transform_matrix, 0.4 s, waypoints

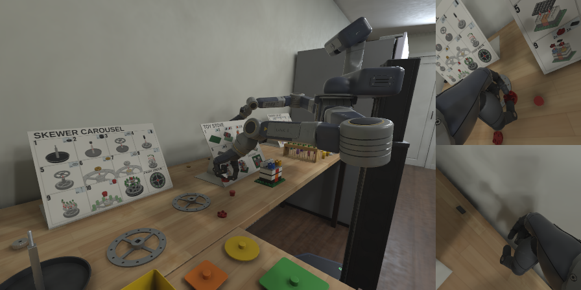R 638 -230 152, 0 0 -100, 100 0 0, 5, tips 18 32 107, 18 62 108, 7 44 74, -10 40 66, -21 39 60. L 412 365 77, 1 0 -100, -100 0 -1, 8, tips 18 -31 107, 18 -62 108, 7 -45 62, -10 -43 56, -22 -42 51. Base. Camera 101 1031 373, 45 -87 -21, -89 -46 2
right matrix: 0.002 1.000 -0.003 0.638 1.000 -0.003 -0.002 -0.230 -0.002 -0.003 -1.000 0.152; gripper: 0.005; thumb: 0.018 0.032 0.107; index: 0.018 0.062 0.108; middle: 0.007 0.044 0.074; ring: -0.010 0.040 0.066; little: -0.021 0.039 0.060
left matrix: 0.003 -1.000 0.006 0.412 -1.000 -0.003 -0.002 0.365 0.002 -0.006 -1.000 0.077; gripper: 0.008; thumb: 0.018 -0.031 0.107; index: 0.018 -0.062 0.108; middle: 0.007 -0.045 0.062; ring: -0.010 -0.043 0.056; little: -0.022 -0.042 0.051
base: 0.000 0.000 0.000

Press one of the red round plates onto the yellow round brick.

right matrix: 0.001 1.000 0.001 0.638 1.000 -0.001 -0.002 -0.230 -0.002 0.001 -1.000 0.152; gripper: 0.006; index: 0.018 0.061 0.108; little: -0.021 0.039 0.059
left matrix: 0.003 -1.000 0.001 0.412 -1.000 -0.003 -0.005 0.365 0.005 -0.001 -1.000 0.076; gripper: 0.000; thumb: 0.019 -0.040 0.103; index: 0.020 -0.053 0.104; middle: 0.007 -0.045 0.063; little: -0.021 -0.041 0.052
base: -0.016 -0.091 0.244
